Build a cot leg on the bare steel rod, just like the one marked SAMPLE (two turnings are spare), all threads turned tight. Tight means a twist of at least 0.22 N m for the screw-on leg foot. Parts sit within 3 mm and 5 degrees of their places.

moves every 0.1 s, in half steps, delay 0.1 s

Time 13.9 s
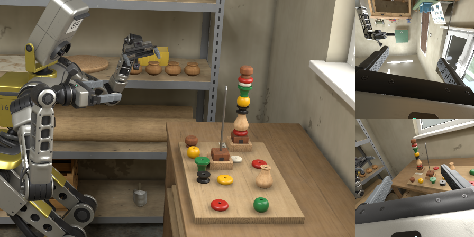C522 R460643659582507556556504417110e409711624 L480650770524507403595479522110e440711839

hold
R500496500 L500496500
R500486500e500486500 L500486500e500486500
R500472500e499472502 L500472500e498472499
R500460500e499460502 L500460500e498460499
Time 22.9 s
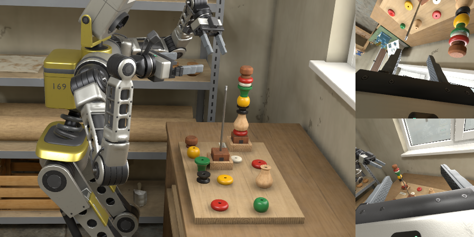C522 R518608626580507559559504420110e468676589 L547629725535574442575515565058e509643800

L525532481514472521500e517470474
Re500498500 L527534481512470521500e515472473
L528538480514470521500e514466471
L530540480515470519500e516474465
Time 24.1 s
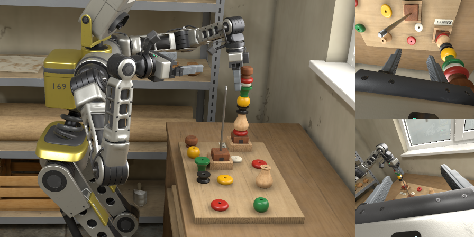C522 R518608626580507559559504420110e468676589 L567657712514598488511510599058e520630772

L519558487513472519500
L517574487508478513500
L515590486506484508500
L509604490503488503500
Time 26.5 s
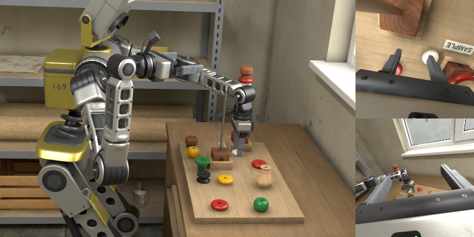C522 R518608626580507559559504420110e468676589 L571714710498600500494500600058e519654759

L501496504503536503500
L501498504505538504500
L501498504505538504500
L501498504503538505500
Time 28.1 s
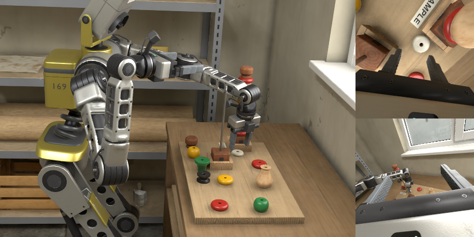C522 R518608626580507559559504420110e468676589 L572712715494599516587497549058e520650752

L502502507505536504500
L502502507505536504500
L501506511503536505500
L502514520501534503500
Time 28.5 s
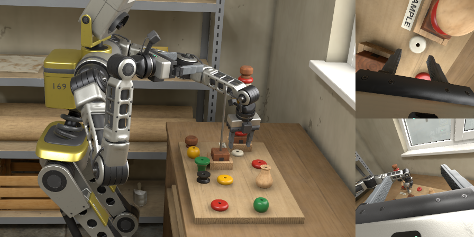C522 R518608626580507559559504420110e468676589 L572713716497598520597499522058e520649752

L500522525499526502500
L498524525500516500500
L498518514
hold
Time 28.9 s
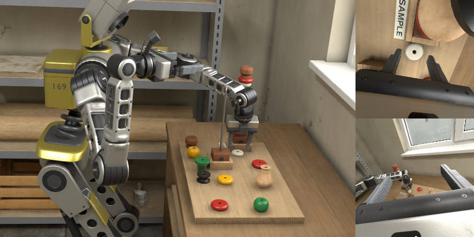C522 R518608626580507560559504420110e468676589 L573716721500598521600500503058e520651757

L500500500
hold
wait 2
L499512502
L499524504
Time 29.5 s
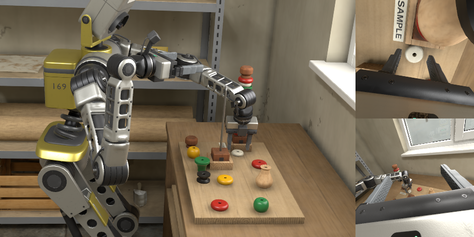C522 R518608626580507559559504420110e468676589 L572717722500598521600500502058e520651758

L499528504
L499524502500502500500
L499514502
hold
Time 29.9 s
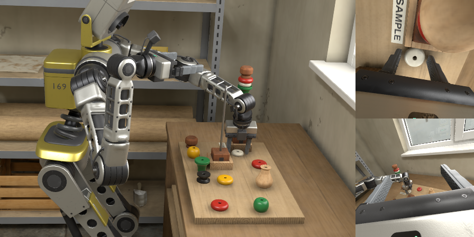C522 R518608626580507559559504420110e468676589 L572722722500598521600500502058e519654757

L502500501
L500500500500500500460
L500500500500500500460
L500500500500500500460
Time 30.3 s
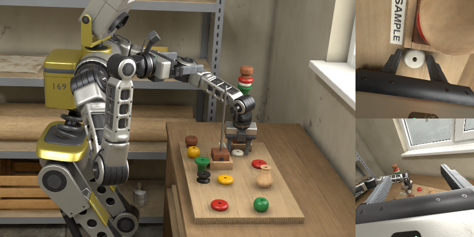C522 R518608626580507559559504420110e468676589 L572723723500598521600500502045e519654757

L500500500500500500490
R505506504500500500460 L501490498500500500490
R513518513497498501500 L500474494500500500490
R523536526494498504500 L497448489
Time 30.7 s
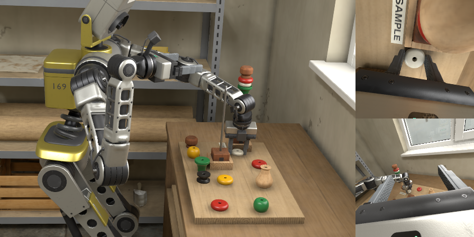C522 R519609627580507560559503420084e468676589 L572722722500598521600500502045e519654757

R538556540491496508500 L493420483497502501500
R547572549490496511500 L487400477493504502500
R552578553490496511500 L476394476491508501500e504462527
R554580555488494511500 L470394476489508501500e504460527
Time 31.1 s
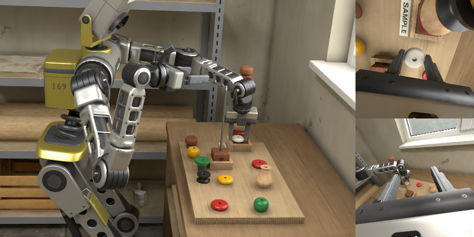C522 R527622636578516561562502421070e467682593 L570704718500598518600500499045e520646760

R554580555488494511500 L469394477489508501500
R554580555488494511500 L465398484489510501500
R554578553488496511500 L460404500492510498500e496450539
R554580555488496511500e515514519 L458422520497504489500e489448560
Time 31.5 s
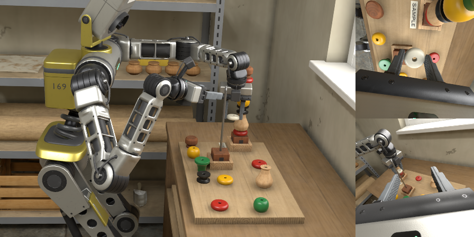C522 R539639648573528563565500424070e467686597 L563682714502599510600499492045e521637766

R552580555488496511500e522514522 L457444541504496476500
R554580553490494511500e526512523 L458466560508490469500e475462582
R554578553490494511500e529510526 L456478570509488465500e467458584
R554578553488496511500e532510531 L457486574511488466500
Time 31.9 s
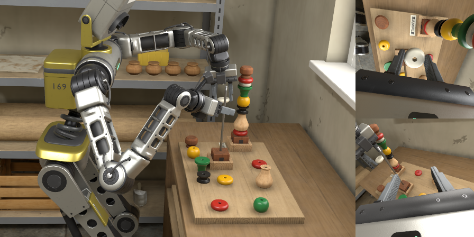C522 R550656659568539563568500427070e471689601 L554670724520597513598480495045e517628781

R554578553488496511500e534510536 L462488572511488466500
R554578553488496511500e536508539 L463488570510490470500
R554580553488496511500e537508541 L463488570510494476500
R554580553488496511500e538504544 L457488574509500490500e450476564
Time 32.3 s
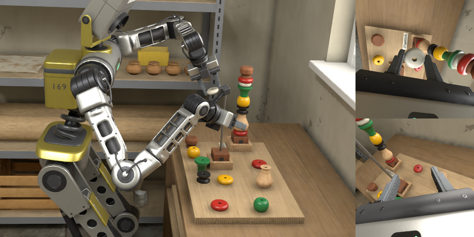C522 R562673671562549561571499429070e478691609 L545667739542588522590457499045e510623796

R555580551488496511500e540502546 L448490582507508511500e437478572
R553578551488496511500e538500550 L449492574504510520500e440494567
R554578553488494511500 L464496553502508520500
R555578551488494511500 L481498527502506513500
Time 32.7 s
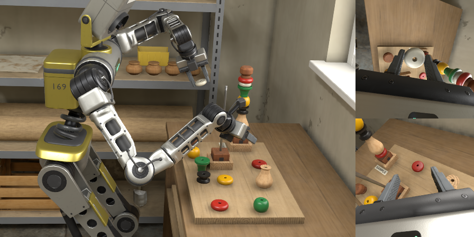C522 R573690683555559559574499432070e486692619 L535665755538589524592462493045e498620811

R555578551487496513500 L492500510
R551576550488496511500
R548574547491496510500
R540562538494498506500
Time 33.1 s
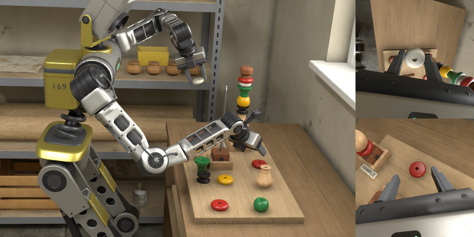C522 R584707694547569556577500436070e495689630 L534665757535591524594466491045e495620814

R529544526
R517526514
R507510504
hold
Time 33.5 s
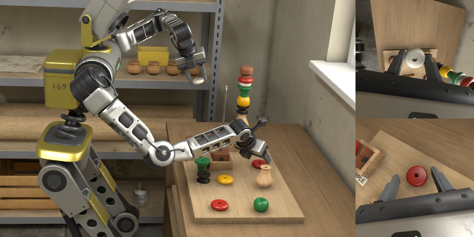C522 R589715699545571555577500436070e500687638 L534665757535591524594466491045e495620814

hold
hold
R503508503
R506516506
R508520509
